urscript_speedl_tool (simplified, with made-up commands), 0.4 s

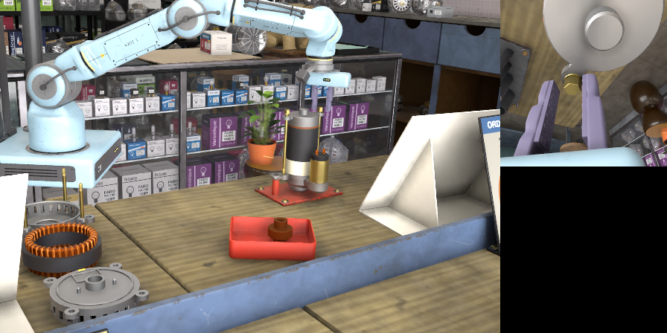R 179 302 1538, 0 100 -1, -95 0 32, 24. Base. Camera 527, 1 29 96, 100 -3 0

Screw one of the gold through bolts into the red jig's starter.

speedl(in_tool([0.003, -0.004, -0.002, -0.02, 0.00, -0.12]), a=5)
rq_move(170)
set_base([0.000, 0.000, 0.000])
